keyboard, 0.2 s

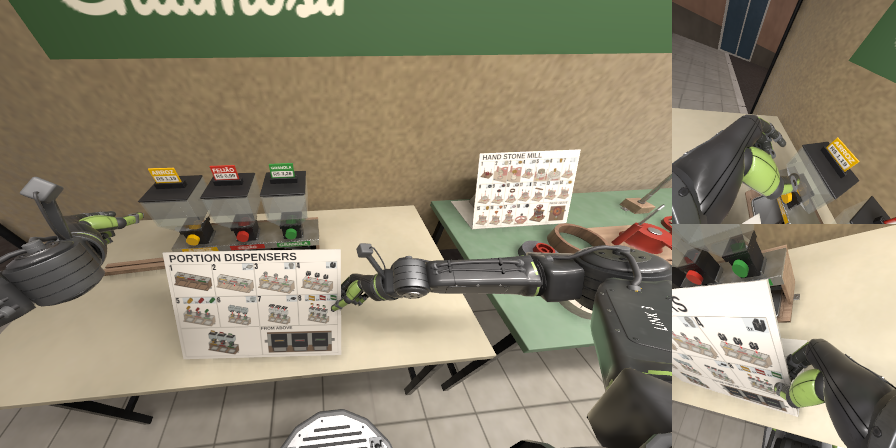R -1 541 276, -70 62 -36, -2 49 87, 0, tips 15 40 124, 23 52 125, 5 53 124, -10 41 57, -22 41 52. L -449 310 356, 5 42 90, 100 1 -6, 29, tips 15 -16 124, 15 -77 125, 6 -43 74, -10 -40 66, -21 -39 60. Base. Head -5 43. Camera 676, 0 68 73, 100 0 0

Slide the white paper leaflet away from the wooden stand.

R> d25 w3 ring -1 1 -1
